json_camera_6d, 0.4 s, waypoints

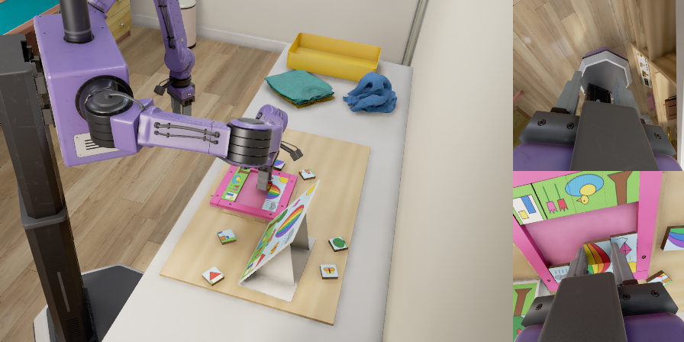R 24 30 1482, -7 78 62, 29 -58 77, 38. L -251 -183 1681, -7 78 62, 62 52 -59, 51. Base. Camera 1781, 7 -78 -62
{"right": {"position": [0.024, 0.030, 1.482], "rotation": [-0.955, -0.233, 0.183, 0.287, -0.576, 0.765], "gripper": 0.038}, "left": {"position": [-0.251, -0.183, 1.681], "rotation": [0.782, -0.343, 0.520, 0.620, 0.519, -0.589], "gripper": 0.051}, "base": [0.000, 0.000, 0.000]}

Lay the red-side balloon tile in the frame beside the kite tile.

{"right": {"position": [0.026, 0.034, 1.486], "rotation": [-0.955, -0.234, 0.183, 0.288, -0.576, 0.765], "gripper": 0.027}, "left": {"position": [-0.251, -0.183, 1.681], "rotation": [0.782, -0.343, 0.520, 0.619, 0.519, -0.589], "gripper": 0.051}, "base": [0.000, 0.000, 0.000]}
